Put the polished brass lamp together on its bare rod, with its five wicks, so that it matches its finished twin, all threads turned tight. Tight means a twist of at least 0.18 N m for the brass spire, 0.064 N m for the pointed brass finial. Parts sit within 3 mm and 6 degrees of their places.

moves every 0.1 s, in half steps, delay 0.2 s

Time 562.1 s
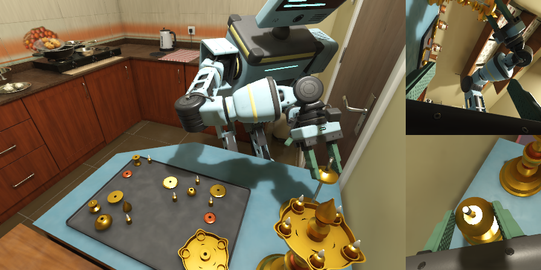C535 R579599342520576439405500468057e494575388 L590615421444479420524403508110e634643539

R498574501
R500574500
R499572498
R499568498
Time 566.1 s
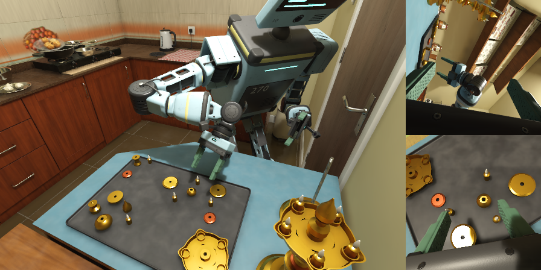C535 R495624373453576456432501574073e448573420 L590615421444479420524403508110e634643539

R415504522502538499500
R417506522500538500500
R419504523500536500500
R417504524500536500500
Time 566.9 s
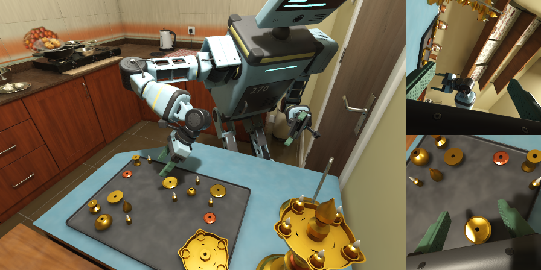C535 R461626382438577485477500597073e439560436 L590615421444479420524403508110e634643539

R417504524500536500500
R413508525502536501500
R413510525500534500500
R415512524500530500500
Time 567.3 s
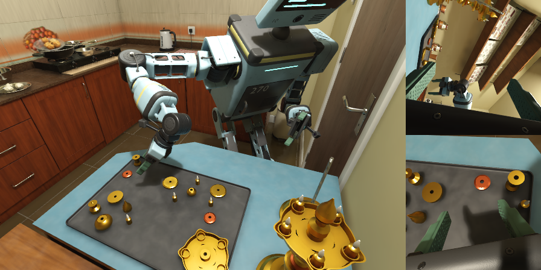C535 R443627387436577503504500600073e436555443 L590615421444479420524403508110e634643539

R427512521500524500500
R444510515500518500500
R465506509500512500500
R486504504
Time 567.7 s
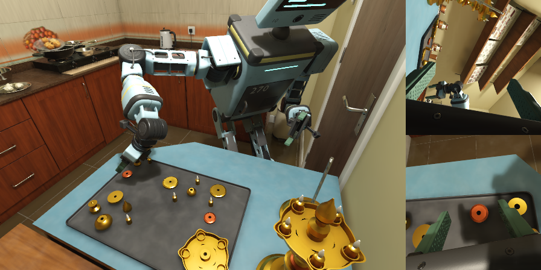C535 R426629392438577516525500597073e435552447 L590615421444479420524403508110e634643539

hold
R500500500
hold
R500500500500500500478
hold
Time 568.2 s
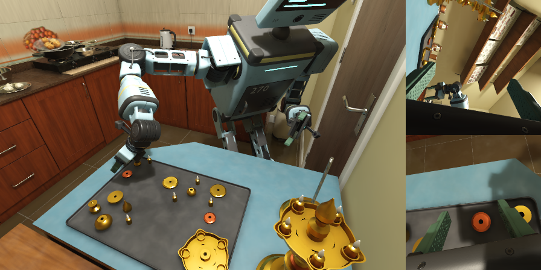C535 R423630393439577518529500596073e435551448 L590615421444479420524403508110e634643539

hold
hold
R502506501
R507520502
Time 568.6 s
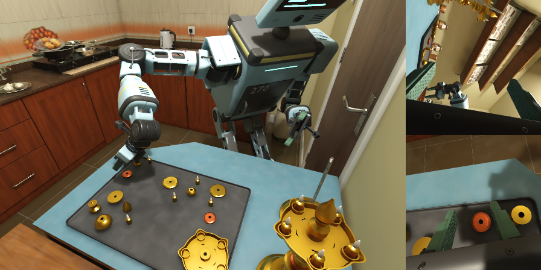C535 R423630393439577519529500596051e435551448 L590615421444479420524403508110e634643539

R509536502
R509550502
R504550501
R502540501
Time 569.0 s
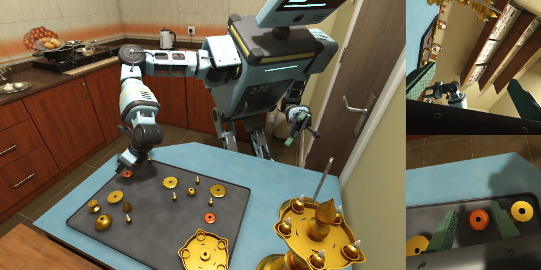C535 R424636393438577518529500596051e436552446 L590615421444479420524403508110e634643539

R500522500
hold
hold
hold
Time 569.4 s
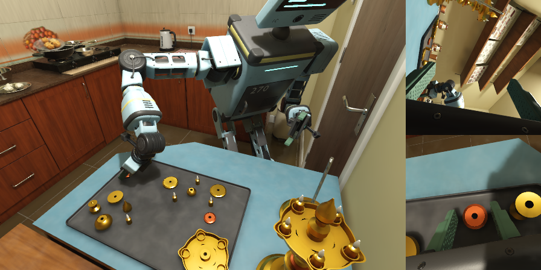C535 R425643393438577519529500596051e436555442 L590615421444479420524403508110e634643539

R500500500500500500460
R502500499500500500460
R502498499500500500460
R500498500500500500490
R500500500500500500490
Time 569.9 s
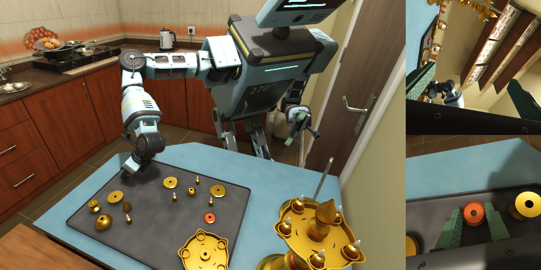C535 R425643393438577518529500596035e436555442 L590615421444479420524403508110e634643539

R500500500500500500490
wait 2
R500490500
R500472500
R500446500500498500500e494484526
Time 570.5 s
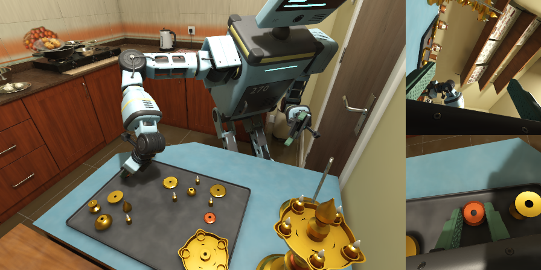C535 R425643393439577518529500596035e436555442 L590615421444479420524403508110e634643539

R500422500500496500500e493478537
R515412496500490500500
R538416486501484502500
R560432476501476502500
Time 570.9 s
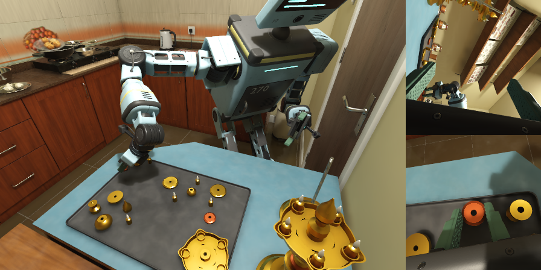C535 R425632393438577517527500596035e435552447 L590615421444479420524403508110e634643539

R575454470500468500500
R583470468500466500500
R586474467500464500500
R586474467500462500500
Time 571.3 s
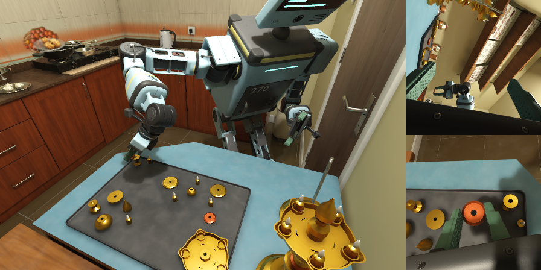C535 R437617389436577506510500600035e435550449 L590615421444479420524403508110e634643539

R585474468500462500500
R585472468500464500500
R585472468500464500500
R585474468500464500500
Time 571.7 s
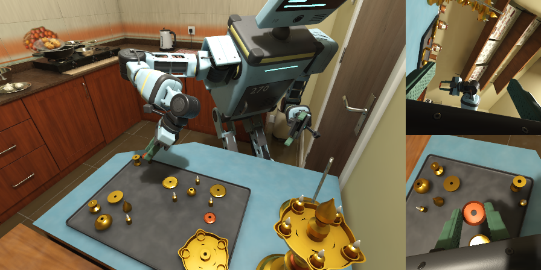C535 R455612382437577489482500598035e437554442 L590615421444479420524403508110e634643539

R586474467500462500500
R581476469500466500500
R570478474500470500500
R560482478500474500500e522518459
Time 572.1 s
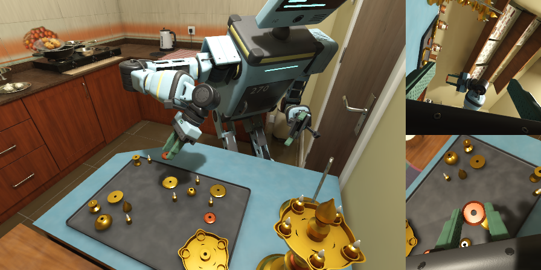C535 R476605374443577470453500588035e442563429 L590615421444479420524403508110e634643539

R564480477500472500500e524504457
R575476472500468500500e532500450
R589472468500464500500e537502445
R591472468500464500500e544502445 Le494500502
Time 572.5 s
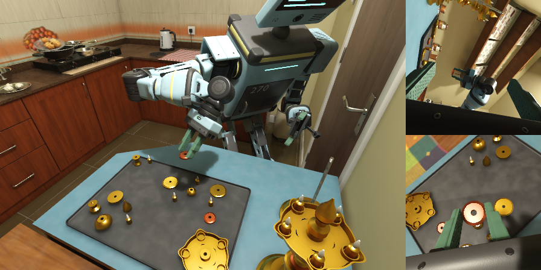C535 R490601369451577459436500577035e447566419 L590615421444479420524403508110e634643539

R589474468500464500500
R589474470500462500500
R589472470498462499500
R589472470498462499500
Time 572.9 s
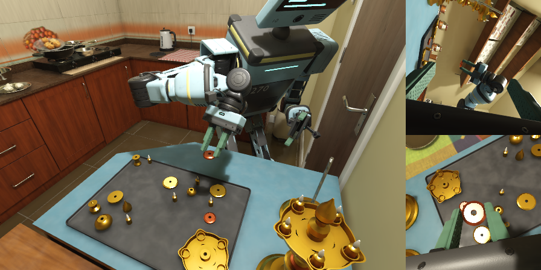C535 R508595363461577449420499560035e455566410 L590615421444479420524403508110e633643539

R591472470500462500500
R589472470500464500500
R592472472499464498500
R590472474499462498500e546486471
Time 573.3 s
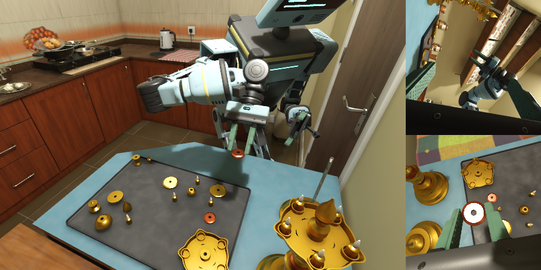C535 R527589357477577440406500535035e465566401 L590615421444479420524403508110e633643539

R590472474500462500500
R590472472498462501500
R592474472498462499500
R590470474499464498500
